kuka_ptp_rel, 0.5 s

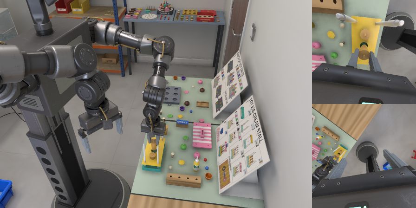R joints 139 36 -126 129 -62 27 -154, 415 -260 436, 0 0 -100, -47 -88 0, 110. L joints 84 5 -116 93 -63 -8 90, 462 61 115, 0 0 -100, -100 -4 0, 30. Torso joints 857. Base. Camera 768 -727 1019, -27 74 -62, 94 33 -2

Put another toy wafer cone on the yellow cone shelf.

L: PTP_REL {A1 -3.90, A2 -1.15, A3 -1.73, A4 -4.62, A5 2.28, A6 -2.23, A7 -3.04}
L: GRIP(0.0)
